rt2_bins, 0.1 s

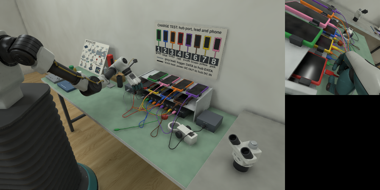R 411 -591 836, 14 -15 -98, -72 -69 1, 6, tips 17 32 106, 18 62 108, 7 43 74, -10 40 66, -22 39 60. Base. Camera -634 -709 1442, 85 8 -52, 7 -100 -4

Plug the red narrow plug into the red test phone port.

0 126 130 127 129 128 131 240 128 128 128 128 128 128 128 128 128 128 128 128 128 128 128 128 128 128
